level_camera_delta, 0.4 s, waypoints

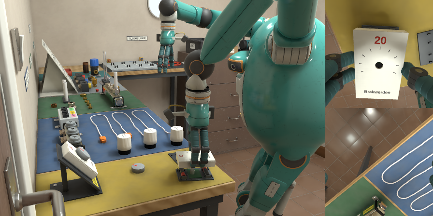R 22 196 1181, 0 100 0, -28 0 -96, 126, tips 0 -75 146, 12 74 147, -12 74 147. L 87 341 668, 0 100 0, -9 0 100, 52, tips 0 35 145, 12 -34 146, -12 -35 146. Camera 399, 0 30 95, 100 -1 0

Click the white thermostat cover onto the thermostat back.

R500500500 L500513500500499501485t500477494i500519496m500519496
